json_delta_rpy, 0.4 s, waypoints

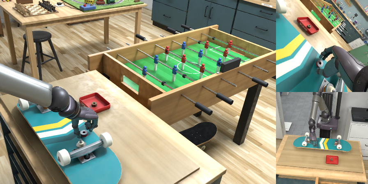R 546 -62 73, 2 0 -100, 95 30 2, 37, tips 15 21 125, 24 73 125, 7 73 125, -10 40 66, -22 39 60. Camera 196 -854 774, 51 69 -52, 82 -57 6

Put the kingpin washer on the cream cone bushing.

{"arm": {"position": {"x": -0.4, "y": -0.4, "z": -1.9}, "grip": 0.31, "thumb": {"thumb_x": 0.0, "thumb_y": 6.0, "thumb_z": 0.0}, "index": {"index_x": 0.0, "index_y": -4.0, "index_z": 0.0}, "middle": {"middle_x": 0.0, "middle_y": -5.0, "middle_z": 0.0}, "ring": {"ring_x": 0.0, "ring_y": 0.0, "ring_z": 0.1}, "little": {"little_x": 1.0, "little_y": 0.1, "little_z": 0.0}}}
